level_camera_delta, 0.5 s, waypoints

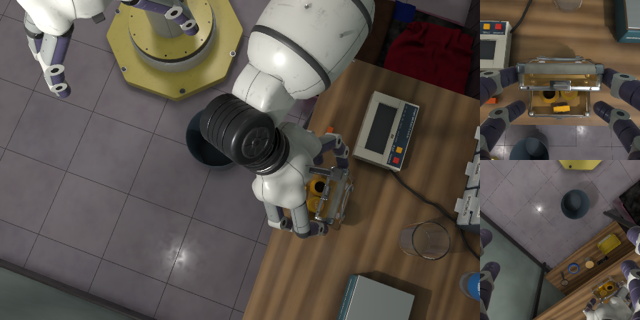R -201 626 313, 0 100 0, 88 0 47, 202, tips 29 -117 235, 29 116 235, -29 116 235, -29 -116 235. L 166 871 91, 51 84 -19, -34 -1 -94, 119, tips 29 73 235, 29 -72 234, -29 -70 235, -29 70 235. Camera 959, 0 98 18, 100 0 0

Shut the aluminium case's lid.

R500500500 L461530513502500504485t500498500i500504500
